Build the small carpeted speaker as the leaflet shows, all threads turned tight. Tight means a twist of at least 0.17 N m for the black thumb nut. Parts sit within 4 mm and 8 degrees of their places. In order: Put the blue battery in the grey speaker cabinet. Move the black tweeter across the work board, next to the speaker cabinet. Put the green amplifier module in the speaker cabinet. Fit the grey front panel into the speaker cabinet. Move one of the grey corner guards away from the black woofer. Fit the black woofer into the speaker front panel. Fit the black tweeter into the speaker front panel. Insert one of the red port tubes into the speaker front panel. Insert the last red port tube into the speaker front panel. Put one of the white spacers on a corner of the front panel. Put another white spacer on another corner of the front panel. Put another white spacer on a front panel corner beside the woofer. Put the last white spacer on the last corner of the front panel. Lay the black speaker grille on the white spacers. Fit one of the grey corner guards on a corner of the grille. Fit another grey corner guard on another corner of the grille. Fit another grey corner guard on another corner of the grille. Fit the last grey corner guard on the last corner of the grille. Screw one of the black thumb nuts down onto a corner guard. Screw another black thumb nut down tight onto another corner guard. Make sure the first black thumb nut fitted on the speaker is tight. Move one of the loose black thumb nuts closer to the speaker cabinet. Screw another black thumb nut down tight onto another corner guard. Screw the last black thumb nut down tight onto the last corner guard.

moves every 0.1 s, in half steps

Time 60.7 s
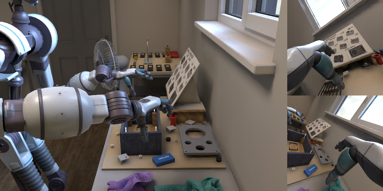C522 R507621474532588534560453565119t521486652i534629654m509630655e372572396 L491644643567574501427567485119t521514652i530370654m506370654e334669669

R500510506500502502500t500502501i500494501m500497500 L505494505501504502500e507516465
R507528520497506503500t500504501i500493501m500495500 L515474516501516504500e529488534
R512544536492508506500t500505501m500495500e527504507 L526454529502528507500e543452608
R511562546488512514500t500506501m500495500 L529456534504536509500e548426646
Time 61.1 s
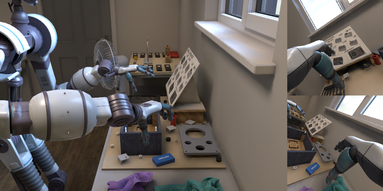C522 R508629479529591530565458564113t522490653i534622655m509625654e375574397 L494638647564576494423564497119t521514652i530370654m506370654e339667674

R515556549486516515500t500505501i500499500m500498500 L529452534504540509500e549410650
R513564548484520517500t500500501 L527456531503544511500e548402638
R513562548484520517500t500501500m500499500 L526452527505546512500e552394624
R517562548485522519500t500505502i500496501m500495501 L528448528506548510500e558396605
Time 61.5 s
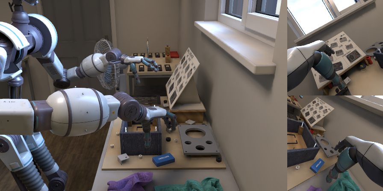C522 R511642489521596516577474558109t522493653i534621655m509623654e386576401 L500628652554582479422558524119t521514652i530370654m506370654e350647702

R517572549484524523500t500515503i499492501m500491500e575526531 L530454530506548510500e565414578
R520574552484524523500t500498500i500501500m501500500 L535450533508550510500e582434551
R521572555485524521500t500496499i500503500m500501500 L538440536510552509500e597428543
R518572552487520519500t500492498i500506499m500505500 L537438534508550508500e595416542
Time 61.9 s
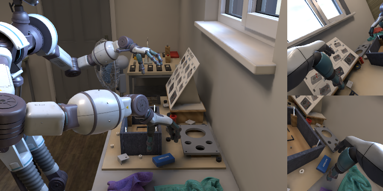C522 R514658500506600504589493545104t522496655i534621655m509620655e402582408 L506617659539586467433550554119t521514652i530370654m506370654e367631715

R512562542490514514500i500502499 L532444531507540506500
R507542529494508507500 L521456524505526503500
R502522515497504503500 L508478510
R499506504
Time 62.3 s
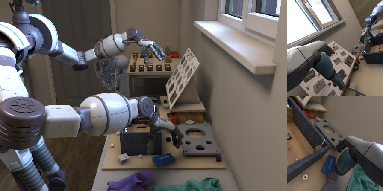C522 R516665505500600500591500540108t522494654i533622654m509622655e411588415 L509609662531588464442547566119t521514652i530370654m506370654e379621718

L498500500500500500500
hold
hold
hold
